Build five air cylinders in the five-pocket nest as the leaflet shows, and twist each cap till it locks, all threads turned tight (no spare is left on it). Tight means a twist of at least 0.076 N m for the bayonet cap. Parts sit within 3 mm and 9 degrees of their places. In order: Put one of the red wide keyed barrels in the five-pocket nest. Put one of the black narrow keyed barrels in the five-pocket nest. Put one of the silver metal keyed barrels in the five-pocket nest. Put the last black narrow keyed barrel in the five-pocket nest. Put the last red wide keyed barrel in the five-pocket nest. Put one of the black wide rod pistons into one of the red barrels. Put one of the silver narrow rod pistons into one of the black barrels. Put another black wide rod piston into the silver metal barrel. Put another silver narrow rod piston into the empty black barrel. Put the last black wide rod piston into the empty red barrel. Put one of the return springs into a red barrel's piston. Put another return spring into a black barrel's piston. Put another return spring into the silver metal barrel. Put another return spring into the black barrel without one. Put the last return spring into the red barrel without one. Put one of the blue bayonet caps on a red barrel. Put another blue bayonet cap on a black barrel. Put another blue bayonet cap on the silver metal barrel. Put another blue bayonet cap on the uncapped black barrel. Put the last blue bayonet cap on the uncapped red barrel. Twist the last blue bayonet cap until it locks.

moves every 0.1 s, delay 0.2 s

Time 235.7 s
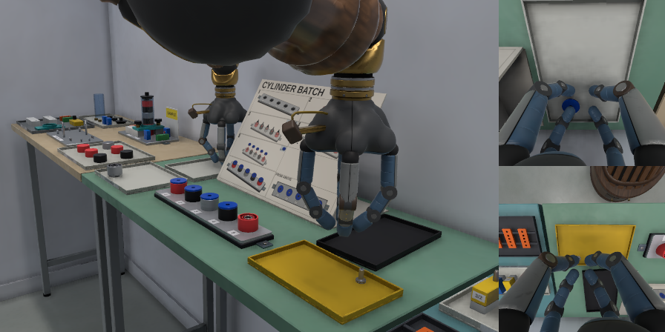C515 R534564413500600500515500599023t500479679i521500678m500521678r479500679e494489316 L482584589502600501401502516047t500532679i532501678m500466679r468500679e446481496

L527494495
L521495496m500501500
Lm499501500
hold
hold
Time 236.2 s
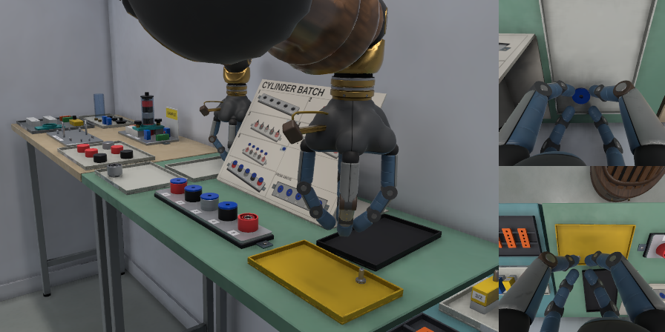C515 R535564413500600500515500599023t500479679i521500678m500521678r479500679e494489316 L490583588500600500401500516046t500532679i532501678m501467679r468500679e447478498

L498505499500506500500
L499511499499510500500
L499511500499507500500
L499507500
hold
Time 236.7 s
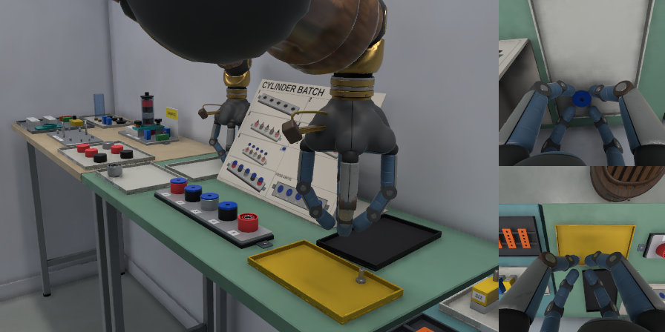C515 R534564413500600500515500599023t500479679i521500678m500521678r479500679e494489316 L490586587500600499403500524045t500532679i532501678m500468679r468500679e446480500

L498503499m499499500r499499500
hold
hold
Lt500496500i496499500m500504500r504499500
hold
Lt500496500
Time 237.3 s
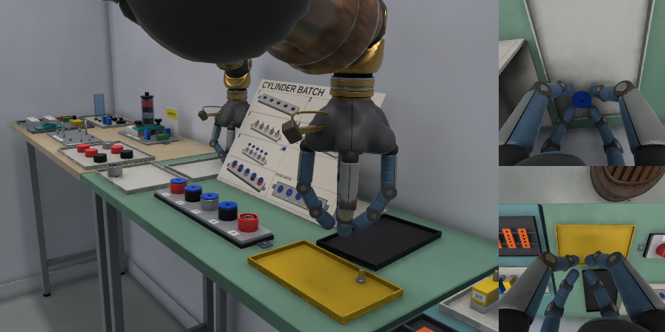C515 R534564413500600500515500599023t500479679i521500678m500521678r479500679e494489316 L490587587500600500403500525045t500532678i532501678m500468678r468501678e445480501

Lt500496500i496500500m500504500r504500500
Lt500499500i499500500m500501500r501500500
Lt500498499i497500499m500503499r503500499
L498499499i497500498m500503498r503500498
L499491500
L499478501500500499500
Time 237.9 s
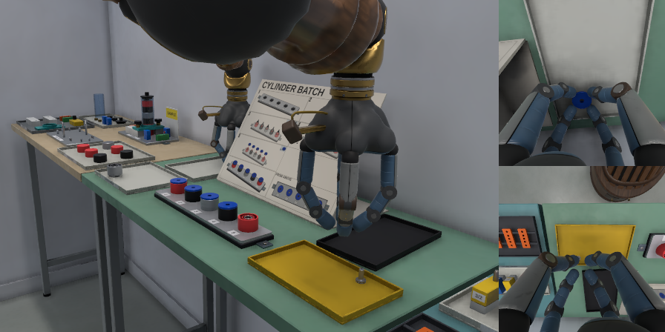C515 R534564413500600500515500599023t500479679i521500678m500521678r479500679e494489316 L490586587500600500403500525037t500528679i528500679m500472678r472500678e445480501

L497465500m500502499e511486490
L487465498500501499500e511487485
L472473496500501498500e507496481
L460485489499501498500e502505475
L455495479499501499500e499511468
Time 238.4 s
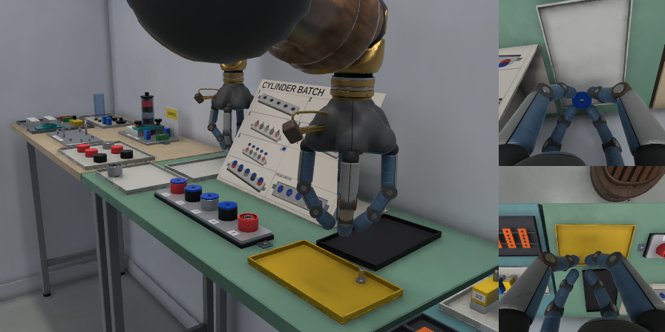C515 R535564412500600500515500599023t500479679i521500678m500521678r479500679e493489316 L487573587502600500404502526036t500528678i528500678m500472678r472500678e449476494

L455500470499501499500e497513463
L458500465499501499500e495512460
L466500459499502499500e493510458
L478501452499502499500e493507454
L492501449499501499500e493502453
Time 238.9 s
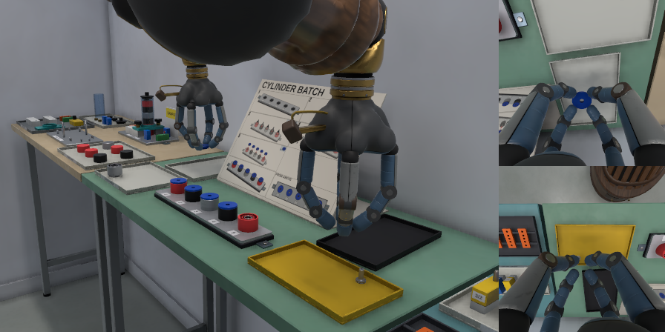C515 R534564413500600500515500599023t500479679i521500678m500521678r479500679e494489316 L465570572507600500404506528036t500528678i528500678m500472678r472500678e449481473

L505501448499501499500e493498454
L513500448499501499500e493494456
L517500449499501499500e493492458
L518500450499501498500e492491460
L518500450499502498500e490491461
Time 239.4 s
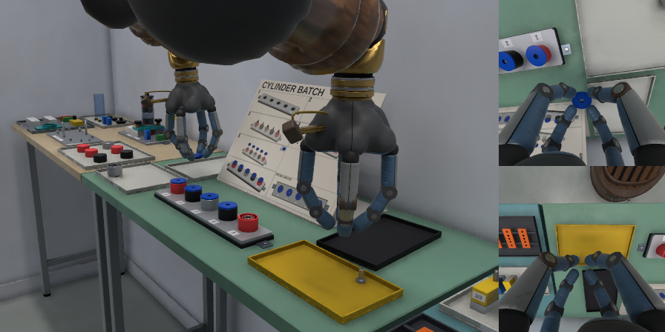C515 R535564413500600500515500599023t500479679i521500678m500521678r479500679e494489316 L466570544510599500405510531036t500528678i528500678m500472678r472500678e445482445

L518500450e489489462
L517500451499501498500e488489464
L518500450499501498500e486489465
L518499450499502498500i498501499e485488466
L518499450499502498500e485488468
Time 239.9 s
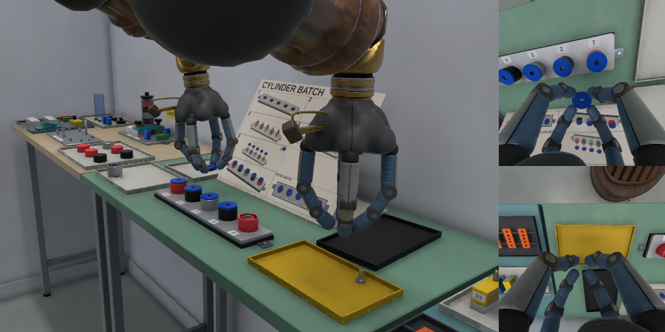C515 R534564413500600500515500599023t500479679i521500678m500521678r479500679e494489317 L477570516514599499406514533036t500528678i528500678m500472678r472500678e438476422

L518500451500501498500t500498499e484488470
L518500451500501498500i497500499e483488471
L518499450499502498500e483488473
L517500450499502498500e483489476
L518500450500501497500e483489477
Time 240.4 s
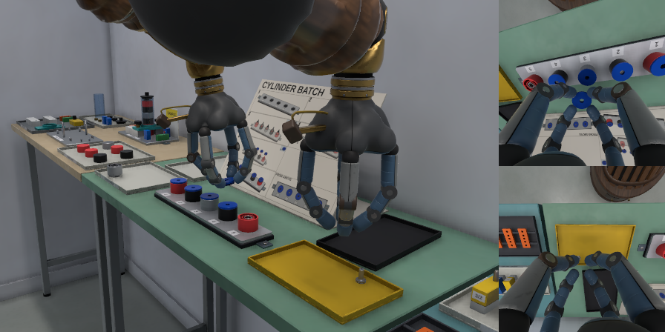C515 R534564413500600500515500599023t500479679i521500678m500521678r479500679e494489317 L488570488517598498408517535036t500528678i528500678m500472678r472500678e429470404

L516503455500501497500e485491481
L513506463500501498500
L509509474500501498500
L504511486500501498500
L501509494
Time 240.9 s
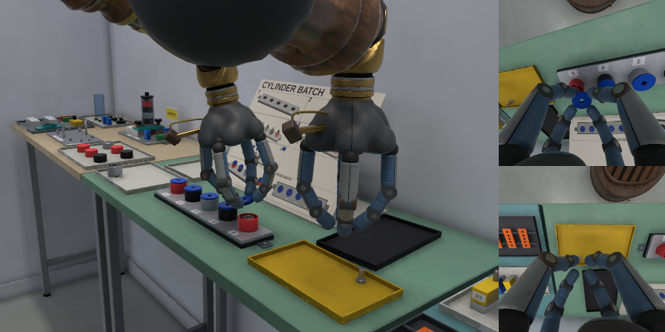C515 R534564412500600500515500599023t500479679i521500678m500521678r479500679e494489317 L497573464521598498409520537036t500528678i528500678m500472678r472500678e420465392

hold
hold
hold
hold
L499502500
L500504500500501499500
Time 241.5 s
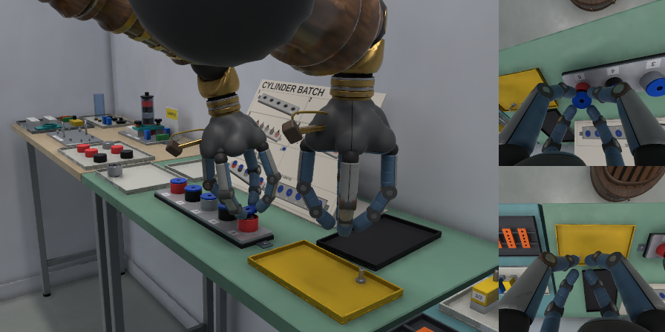C515 R534564413500600500515500599023t500479679i521500678m500521678r479500679e494489317 L498576461522597498410522538036t500528678i528500678m500472678r472500678e417467392

L499503501
L497501501
L496501501
L497501500500500501500
L499501499500500506500
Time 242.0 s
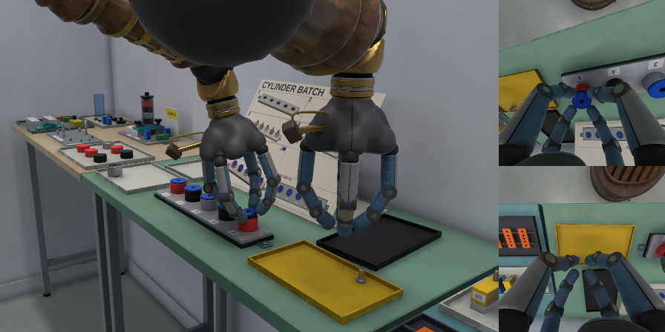C515 R534564413500600500515500599023t500479679i521500678m500521678r479500679e494489317 L498577461523597498410522539036t500527678i528500678m500472678r472500678e417468392

L501502499501500512500
L502502500501500515500e524492516
L503502500501500514500
L501502500501500509500
L499502501
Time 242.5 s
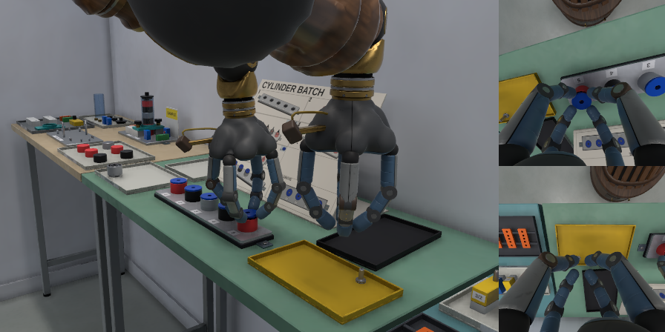C515 R535564413500600500515500599023t500479679i521500678m500521678r479500679e494489317 L499578461506600499408506539036t500527678i528499678m500472678r472499678e423466396

hold
hold
L499502500
hold
hold
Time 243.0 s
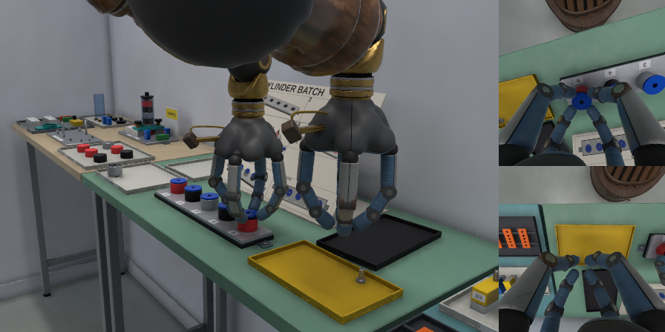C515 R534564412500600500515500599023t500479679i521500678m500521678r479500679e494489317 L499578461500600499408501539036t500528678i528500678m500472678r472500678e426465399

L498499500
L498496500500500499500
L498496501499500494500
L497497501499500488500
L496497500499499485500
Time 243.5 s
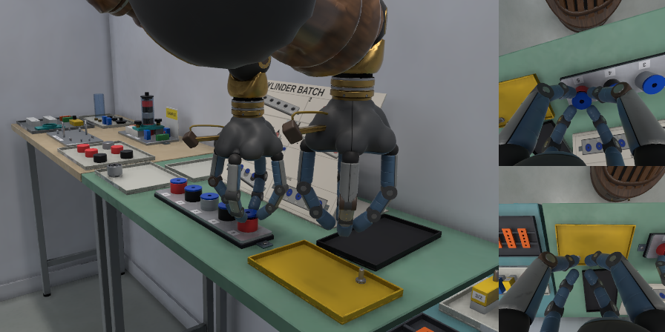C515 R535564413500600500515500599023t500479679i521500678m500521678r479500679e494489317 L499578461502600499408502539037t500528678i528500678m500472678r472500678e426465398

L496497501499499486500e485502489
L498498501499500491500e493501495
hold
L499500501
hold
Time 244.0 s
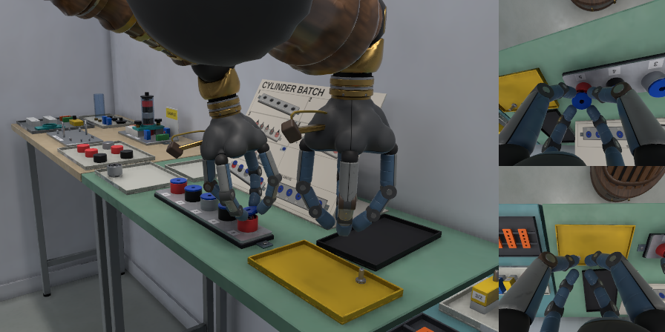C515 R534564412500600500515500599023t500479679i521500678m500521678r479500679e494489317 L499577461523597497410522538037t500528678i528500678m500472678r472500678e419466392

Li497499499m499502500r502500500
L498501500501500500500
L498503500
L497502501m500503499r503500499
L497501501
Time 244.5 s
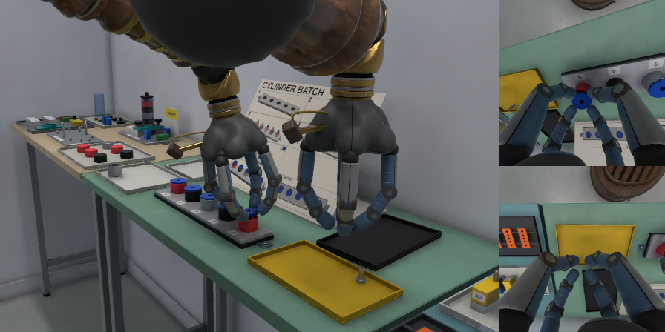C515 R534564413500600500515500599023t500479679i521500678m500521678r479500679e494489317 L499577461523597498410522538037t500528678i528499678m500471679r471500679e418466392

L497501500i498501499m500504498
L497501500500500501500
L499502499500500507500
L501502499501500512500
L502501500502500514500
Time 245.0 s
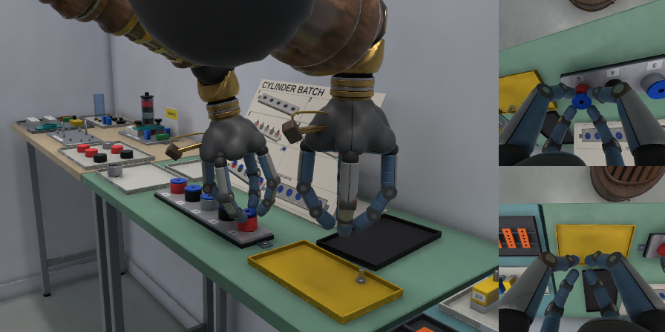C515 R534564413500600500515500599023t500479679i521500678m500521678r479500679e494489317 L498578461520598498410520538036t500527678i528499678m500471679r471500679e418467392

L502501500501500514500
L501500500501500508500
L500501501
L499500500500500500500
L498500500
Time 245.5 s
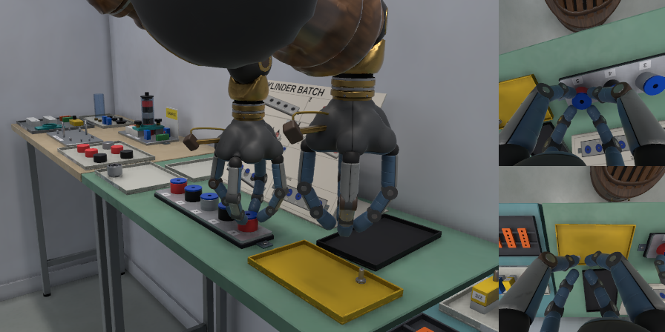C515 R535564413500600500515500599023t500479679i521500678m500521678r479500679e494489317 L499579461500600500408500538036t500528678i528499678m500472678r472500678e426465398

hold
Lt500499499r503499498
hold
L500500500499500500500
hold
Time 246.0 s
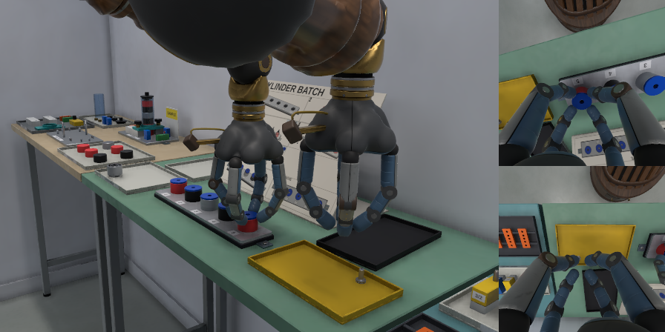C515 R535564413500600500515500599023t500479679i521500678m500521678r479500679e494489317 L499579461500600500408500538037t500528678i528499678m500472678r472500678e426465399

L500500500
L500500499
Le504496502
hold
L498500501
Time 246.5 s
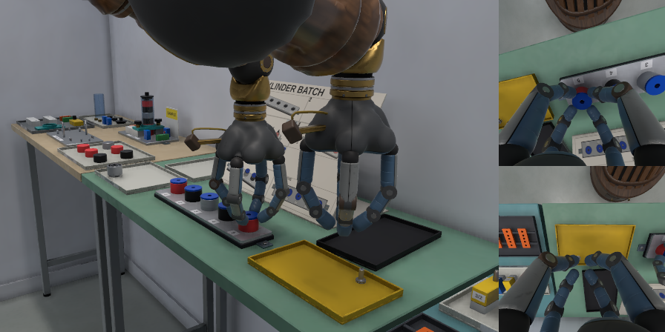C515 R534564413500600500515500599023t500479679i521500678m500521678r479500679e494489317 L499579461500600500408500538037t500528678i528500678m500472678r472500678e427465399

L497501501
L497501501
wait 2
Lt500499500i499500500m500502500r502499500
Lm500501500r501500500
L498500500t500501500i501500500m500499500r499500500
Lt500502500i501500500
Li502500500m500498500r498500500
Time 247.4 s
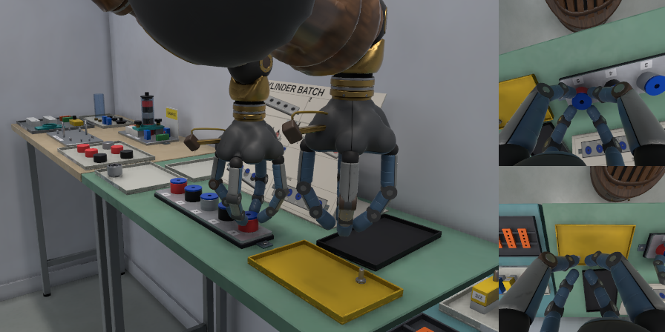C515 R534564413500600500515500599023t500479679i521500678m500521678r479500679e494489317 L499579461500600500408500539037t500529678i528500678m500472678r471500678e428464399

hold
L498499501
L498498501t500501500i502500500m500498500
Lt500502500r499500500
L499498500
Lt500501501i501500501r498500501
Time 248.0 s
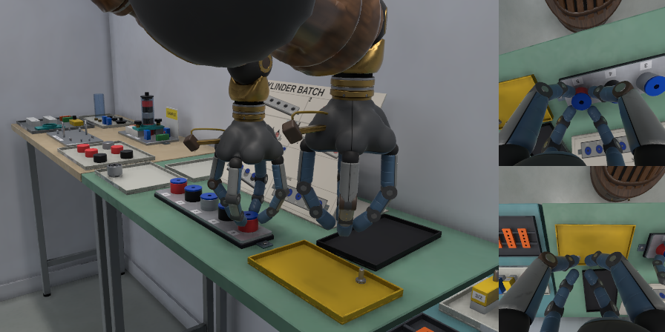C515 R535564413500600500515500599023t500479679i521500678m500521678r479500679e494489317 L499579461500600500408500538041t500530678i530500678m500469678r469500678e427464399

Lm500499501
hold
Lt500497500i497500500m500502500r502500500
Lt500495500i495500500m500505500r505500500
Lt500495500i495500500m500506500
Lt500496500i495500500m500505500r505500500
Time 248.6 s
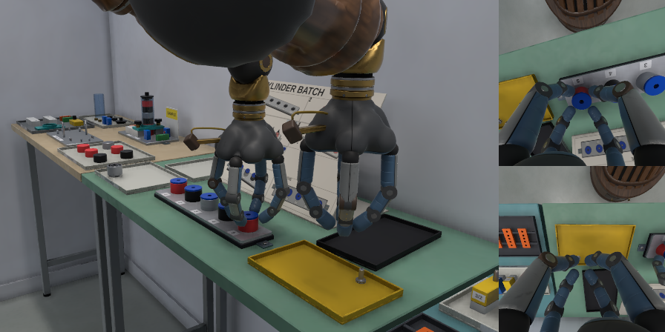C515 R535564413500600500515500599023t500479679i521500678m500521678r479500679e494489317 L499579461500600500408500538042t500531679i531500679m500469679r469500679e427464399

Lt500498498i496500498m500503498r503500498
Lt500497498i496500497m500504497r504500498
hold
Lt500498499r503500498
hold
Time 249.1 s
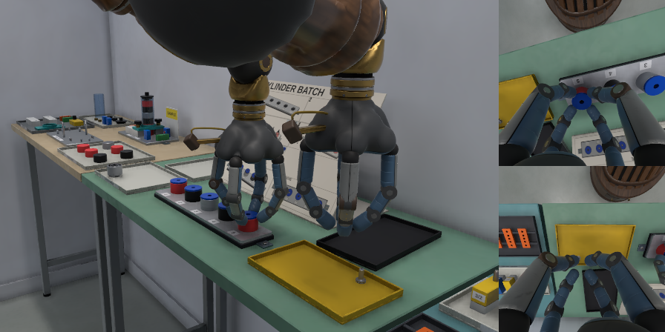C515 R534564413500600500515500599023t500479679i521500678m500521678r479500679e494489317 L499579461500600500408500538036t500528678i528500679m500472679r472500679e427464399

hold
L499500500
L499501500501503500500
L499500501501518500500
L498499500500533499500
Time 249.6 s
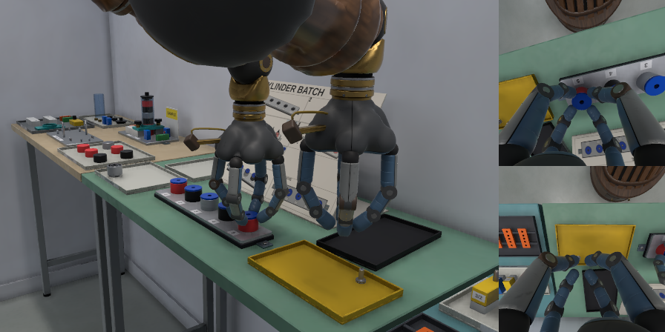C515 R534564413500600500515500599023t500479679i521500678m500521678r479500679e494489317 L499579461500600500408500539036t500528678i528500678m500472678r472500678e427464399

L499500500500542499500e493515502
L499500501500545500500
L499499500500541500500
L498500500500534500500e494512503
L498500501500520500500i497502499m501503499r503499499
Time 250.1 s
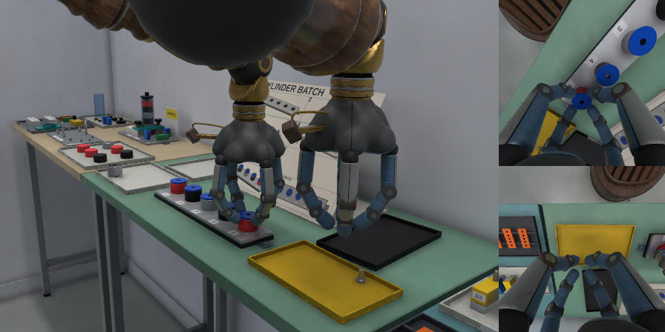C515 R534564413500600500515500599023t500479679i521500678m500521678r479500679e494489317 L499579461500600500454500589036t500528678i528499678m500472678r472500678e423471399

L499499500
hold
hold
L499499500500503499500t500496498i495502498m502505498r505498498
L499499500500508500500t500494498i491502497m502508497r508498497
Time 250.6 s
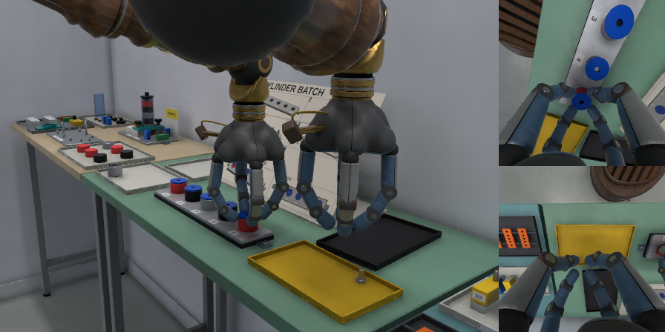C515 R534564413500600500515500599023t500479679i521500678m500521678r479500679e494489317 L499579461500600500477500597036t500528678i528499678m499472678r472501678e421474400

L499500500500512500500t500494497i491502496m502509496r509498496
L499500501499513500500t500494497
L498499501499509500500i491503496r508497496
Li492505496m504508496r508496496
L499499500r508495497
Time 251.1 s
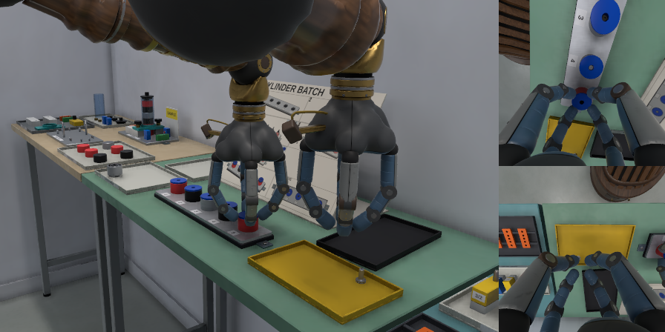C515 R534564413500600500515500599023t500479679i521500678m500521678r479500679e494489317 L499579461500600500494500600035t500527678i527498678m498472678r473502678e420477400

hold
Li492506497m506509497
hold
Lm506509496r508494496
L499499500
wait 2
Lt500497499i496503498m503504498r504498499
Lt500499500i499500500m499500500r500501500
Lt500501500i501500500m500499500r499500500
Lt500502500i502500500m500498500r498500500
Li502501500m501498500r498499500
Lt500502500i502501500m501498500
hold
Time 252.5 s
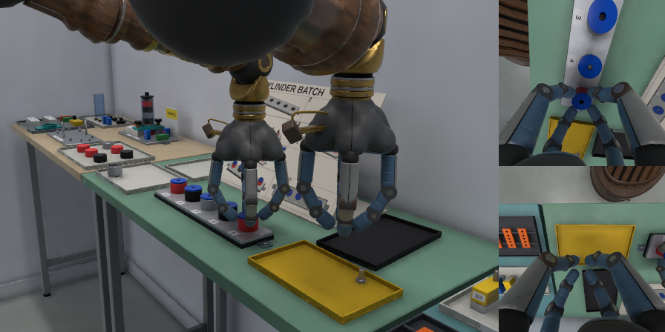C515 R534564413500600500515500599023t500479679i521500678m500521678r479500679e494489317 L499579461500600500495500600039t500529678i529499679m498470678r471501678e420477400

Lt500502500i502500500m501498500r498500500
L498495500
L498489500m501499500e502494497
L495482503500497499500t500501500i501500500r499500500e502490494
L488477508501490500500e501487492
L479475514501482500500e500485490
